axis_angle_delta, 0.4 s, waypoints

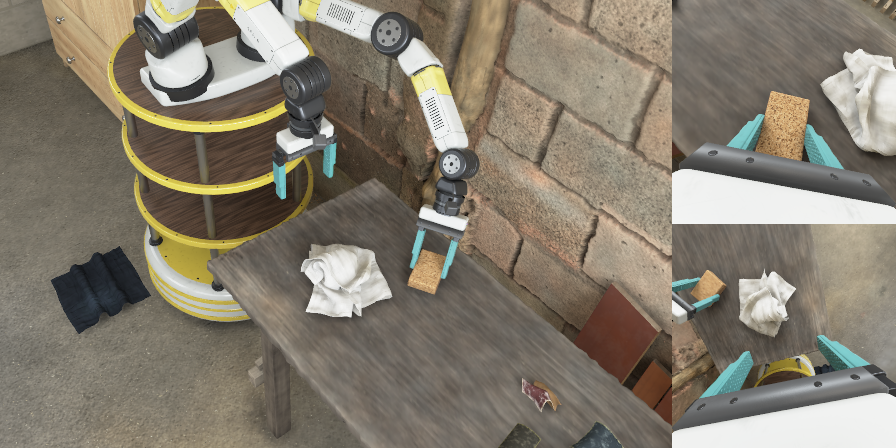R 662 -126 291, 0 0 -100, 0 -100 0, 110. L 843 114 23, 29 -46 -84, -84 -54 0, 66. Camera 1624 -769 1379, -55 42 -73, 58 82 3

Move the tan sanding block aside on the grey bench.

right position: 1.9 -1.2 -4.0; gripper: 7.8
left position: 1.8 -0.2 1.8; rotation: -0.25 0.36 0.90 0.3; gripper: 4.5
